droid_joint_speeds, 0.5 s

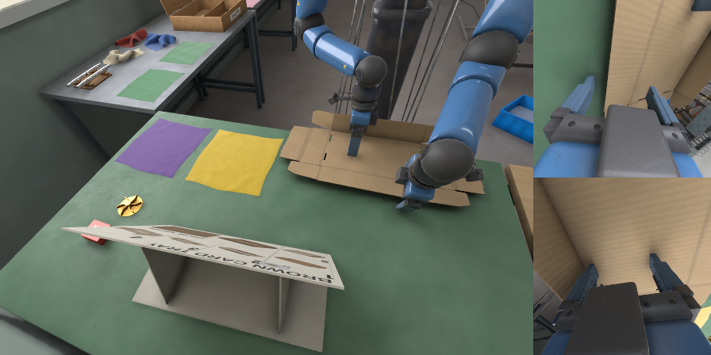R joints -42 -20 113 -4 -88 -47, 274 -63 19, 11 0 -99, 99 -1 11, 94. L joints -17 20 68 7 -113 -73, 441 80 39, -43 0 -90, -90 1 43, 94. Torso joints 751. Base. Camera 911 -94 578, -59 -27 -76, -32 94 -9

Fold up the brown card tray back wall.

[-0.01, 0.00, 0.00, -0.01, 0.00, 0.00, 0.00, -0.01, -0.06, 0.07, 0.01, -0.01, 0.01, 0.00, 0.000, 0.000, 0.000, 0.000]
